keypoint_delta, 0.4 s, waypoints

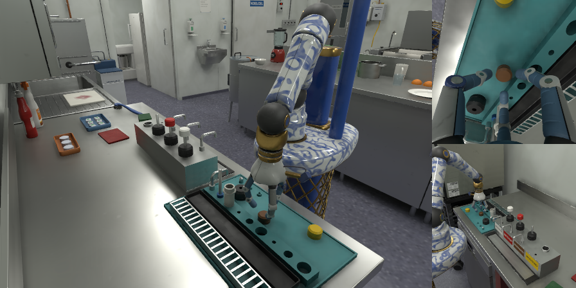R 131 470 592, 0 100 0, -82 0 -58, 48, tips 0 -32 146, 27 16 147, -28 16 146. Base. Camera 1429, 0 43 90, 100 1 0

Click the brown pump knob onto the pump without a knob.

R498519500496500498503500503t500502500i498498500m502499500 B500500500
